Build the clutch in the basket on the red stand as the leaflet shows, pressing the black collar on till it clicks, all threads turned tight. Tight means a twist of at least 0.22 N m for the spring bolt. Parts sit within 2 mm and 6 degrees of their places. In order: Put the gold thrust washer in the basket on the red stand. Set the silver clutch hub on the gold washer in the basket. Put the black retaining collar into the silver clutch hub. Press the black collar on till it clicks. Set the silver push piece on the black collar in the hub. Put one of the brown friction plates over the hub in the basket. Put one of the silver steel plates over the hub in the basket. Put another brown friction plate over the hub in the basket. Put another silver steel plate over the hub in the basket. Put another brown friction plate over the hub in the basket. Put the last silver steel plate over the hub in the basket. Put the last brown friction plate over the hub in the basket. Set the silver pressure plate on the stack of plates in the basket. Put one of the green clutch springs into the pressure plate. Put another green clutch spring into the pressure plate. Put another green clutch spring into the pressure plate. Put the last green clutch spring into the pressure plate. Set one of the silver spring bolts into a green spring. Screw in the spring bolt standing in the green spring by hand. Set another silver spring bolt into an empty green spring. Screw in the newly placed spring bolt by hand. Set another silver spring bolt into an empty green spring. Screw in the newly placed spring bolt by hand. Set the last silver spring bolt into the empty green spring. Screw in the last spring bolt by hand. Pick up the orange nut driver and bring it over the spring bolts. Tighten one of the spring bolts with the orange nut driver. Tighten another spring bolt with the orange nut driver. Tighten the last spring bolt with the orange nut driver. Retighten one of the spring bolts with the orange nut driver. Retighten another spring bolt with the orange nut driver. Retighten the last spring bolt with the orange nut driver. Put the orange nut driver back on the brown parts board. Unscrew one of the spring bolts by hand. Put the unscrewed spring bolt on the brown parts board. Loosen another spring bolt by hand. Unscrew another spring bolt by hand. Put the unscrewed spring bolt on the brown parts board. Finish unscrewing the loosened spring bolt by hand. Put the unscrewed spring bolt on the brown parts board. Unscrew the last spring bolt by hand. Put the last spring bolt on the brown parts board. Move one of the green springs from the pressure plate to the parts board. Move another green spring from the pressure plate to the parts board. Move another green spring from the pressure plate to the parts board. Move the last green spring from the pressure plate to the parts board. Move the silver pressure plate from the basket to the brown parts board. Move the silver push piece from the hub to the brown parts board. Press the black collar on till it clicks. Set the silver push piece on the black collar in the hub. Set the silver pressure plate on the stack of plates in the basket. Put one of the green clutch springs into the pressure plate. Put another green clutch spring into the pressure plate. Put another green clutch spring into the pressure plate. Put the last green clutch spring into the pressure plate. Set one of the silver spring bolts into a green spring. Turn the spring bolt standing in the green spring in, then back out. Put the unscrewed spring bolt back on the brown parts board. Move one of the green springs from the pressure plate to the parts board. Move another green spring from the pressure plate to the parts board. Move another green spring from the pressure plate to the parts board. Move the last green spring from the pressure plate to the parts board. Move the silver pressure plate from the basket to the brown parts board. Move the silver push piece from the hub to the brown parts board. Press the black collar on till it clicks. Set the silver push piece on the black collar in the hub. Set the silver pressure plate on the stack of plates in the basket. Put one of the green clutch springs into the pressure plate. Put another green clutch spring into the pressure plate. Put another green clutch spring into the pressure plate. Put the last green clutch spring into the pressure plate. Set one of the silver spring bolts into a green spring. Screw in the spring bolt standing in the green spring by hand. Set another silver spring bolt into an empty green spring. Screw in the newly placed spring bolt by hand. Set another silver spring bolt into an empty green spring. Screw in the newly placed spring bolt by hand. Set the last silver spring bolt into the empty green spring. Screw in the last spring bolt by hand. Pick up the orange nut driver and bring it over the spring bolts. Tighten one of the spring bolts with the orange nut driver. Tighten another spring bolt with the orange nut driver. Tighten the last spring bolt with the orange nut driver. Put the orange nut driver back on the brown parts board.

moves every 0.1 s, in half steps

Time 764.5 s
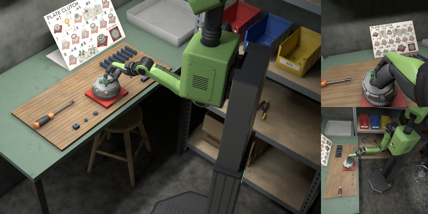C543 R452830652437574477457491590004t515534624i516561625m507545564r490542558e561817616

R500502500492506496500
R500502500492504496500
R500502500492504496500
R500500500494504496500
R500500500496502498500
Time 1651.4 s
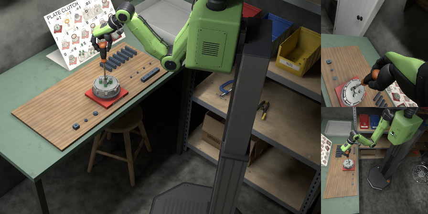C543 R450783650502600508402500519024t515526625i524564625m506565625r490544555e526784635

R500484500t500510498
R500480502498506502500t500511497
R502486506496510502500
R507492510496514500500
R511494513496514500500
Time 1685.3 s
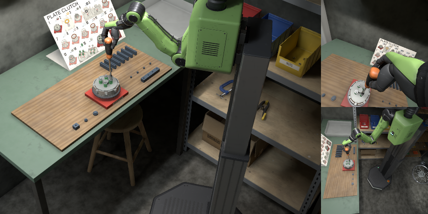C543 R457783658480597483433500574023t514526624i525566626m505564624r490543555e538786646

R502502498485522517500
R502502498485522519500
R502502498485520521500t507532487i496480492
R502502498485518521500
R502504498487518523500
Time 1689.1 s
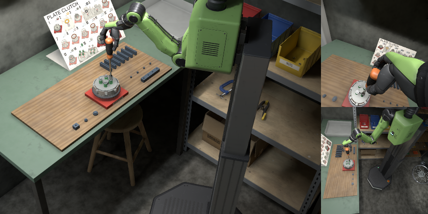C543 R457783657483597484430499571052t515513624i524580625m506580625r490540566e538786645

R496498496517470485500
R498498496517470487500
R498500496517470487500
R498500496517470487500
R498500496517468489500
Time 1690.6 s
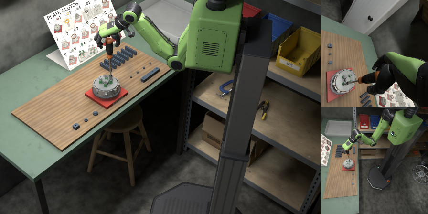C543 R456783657498595532400500495052t515513624i524580625m506580625r490540566e533786639

R504502496522470503500
R504502496524470505500
R504502496524472505500
R504502496524474507500
R504504496522476507500
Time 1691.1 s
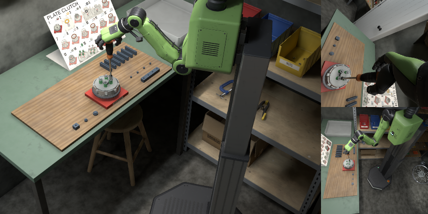C543 R457783656484585550405500470052t515513624i524580625m506580625r490540566e540788635

R502504498518482507500
R502502498514488505500
R502500498508492504500
hold
hold
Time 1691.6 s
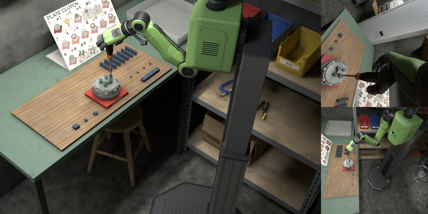C543 R457783656476579557408500460052t515513624i524580625m506580625r490540566e544790633

R498500500
hold
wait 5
Rt500505500i500495500m500495500
hold
Rt500505500i500495500m500495500
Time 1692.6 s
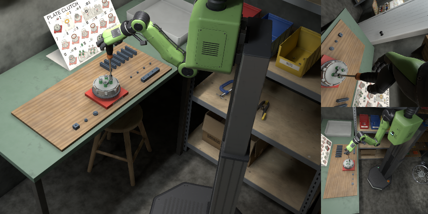C543 R457784656476579557408500460045t515516624i524577625m506576625r490540566e544790633

Rt500504500i500495500m500495500
Rt500504500i500495500m500495500
Rt500504500i500495500m500495500
Rt500504500i500495500m500495500
Rt500504500i500495500m500495500
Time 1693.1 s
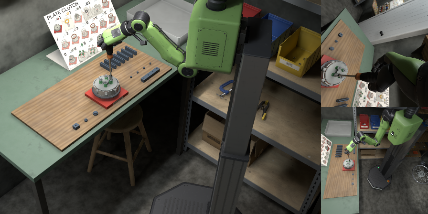C543 R457784656476579557408500460032t515522624i524569625m506569625r490540566e544790633

Rt500505500i500495500m500495500
Rt500505500i500495500m500495500
Rt500500499i500495500m501500500
Rt501508498i500497499m500496498
Rt502521494i499492497m500491496r500500498
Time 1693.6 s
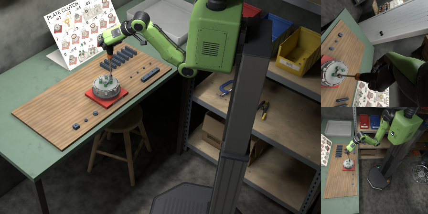C543 R457784656476579557408500460026t515524624i524564625m506565625r490540566e544790633

Rt503533489i498487495m499485494r500500497
Rt503534487i497484494m499484493r500500497
Rm499484493r500500497
Ri498483494r500500497
Ri498483494r500500497
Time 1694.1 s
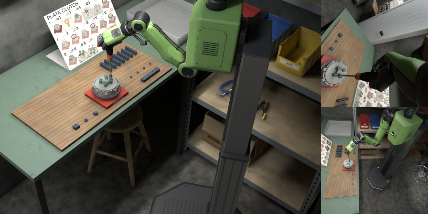C543 R457784656476579556408500460023t515527624i524565625m505565625r490540561e544790633

Rr500500497
R500500500498502500500
R500498502496504498500r500501497
R498498502490510497500
R496498502484516495500
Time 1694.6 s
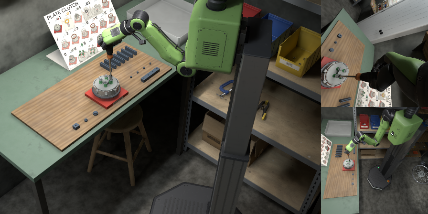C543 R457784656480582553406500465023t515527624i523565625m505565625r490541557e543789634

R496498502482520493500r500501499
R498498504480520493500
R498498502480522493500
R498498502480524495500
R498498502480524497500
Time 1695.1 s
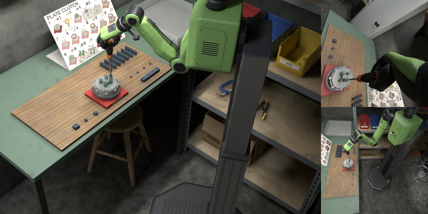C543 R456784657493591541401500484022t514527624i523565625m505564625r490542556e536787637

R498498502480524497500
R498498502482524499500
R498498502482526499500
R498498500482526499500
R498498500482526501500
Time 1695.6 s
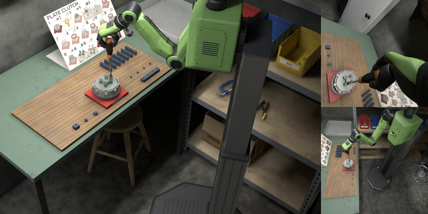C543 R456784657502597526400500506022t514527624i523565625m505564624r490542556e532786640

R498498500482526503500
R498498500482526503500
R500498500482526503500
R500498500484526503500t506532488i498482494m500486495r500501500
R500500500484526505500
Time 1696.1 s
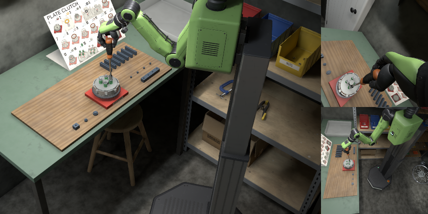C543 R456783658503599511404500529022t514527624i524564625m505564624r490543556e531785642

R500500500484526505500
R500500500484526507500
R500500500484526507500
R500500498484526509500
R500500498484526509500
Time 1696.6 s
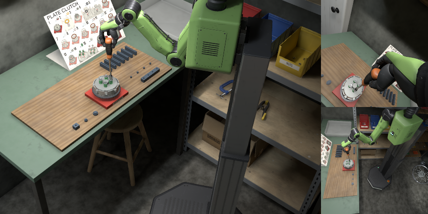C543 R456783658498600497413500550021t514528624i525564626m505563624r490543556e532785644

R500500500484526509500
R502500500485526511500t507532487i496482492
R502500500485526513500
R502500498485524513500
R502500498485524513500
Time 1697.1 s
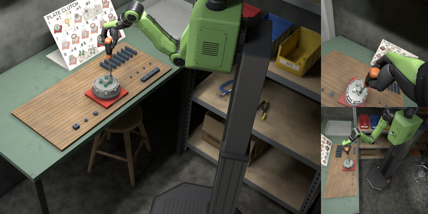C543 R457783658486598486427500568021t515528624i524565625m505563624r490543556e536785645

R502500498485524515500
R502502498485524517500
R502502498485522517500
R502502498485520519500
R502502498485520519500
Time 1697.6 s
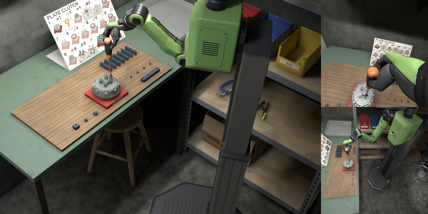C543 R457783658469592479442499582021t515528624i524565625m505563624r490543556e543787646

R502502498485518521500
R502504498485518523500
R504504498487516525500
R504504498487514525500
R502504496487510521500
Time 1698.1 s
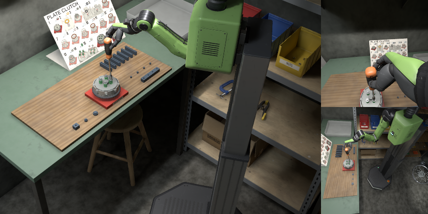C543 R457784658448582474454499589022t515527624i524565625m505563624r490543556e554788647

R502502496489508517500
R500502496493506510500
R498502498496502506500i497480492m501487495
hold
R498500496
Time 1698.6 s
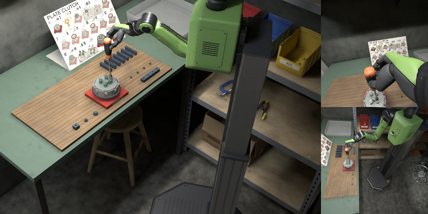C543 R457784658443577473457500590022t515527624i525565625m506564624r490543556e558788648

hold
Rt502517495i497490497m500493498
Rt499500500i499500500m500499500
Rt500498500i500501500m500501500
R500500498t500498500i501502500m500503500
Rt501497500i501503500m500505500
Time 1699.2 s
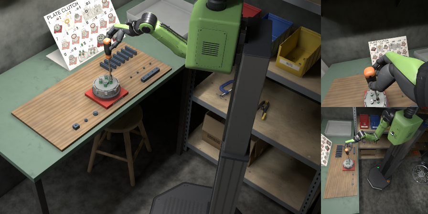C543 R457784658442577473457500590027t515524624i525567626m506566624r490543556e558788647

Rt501493500i500508500m500509501r500499502
Rt500488500i499513500m500513501r500498506
Rm500511501r500497507
Rt500494500i499506500r500498506
Rm501503500r500499504
